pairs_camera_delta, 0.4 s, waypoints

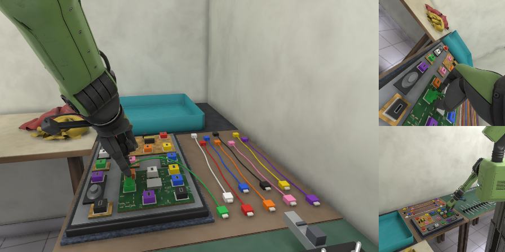R -140 91 564, 30 89 34, -23 -28 93, 17, tips 15 25 124, 15 70 125, 6 44 70, -10 40 65. Base. Camera 359, -1 -95 -32

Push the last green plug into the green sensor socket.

position x=-9 y=-39 z=-14 rotation rx=-12.7 ry=-8.3 rz=-13.1 grip=-1 thumb thumb_x=+0 thumb_y=-1 thumb_z=+0 index index_x=+0 index_y=-1 index_z=+0 middle middle_x=+0 middle_y=+0 middle_z=+4 ring ring_x=+0 ring_y=+0 ring_z=+0 | base forward=+0 left=+0 turn_left=+0.0
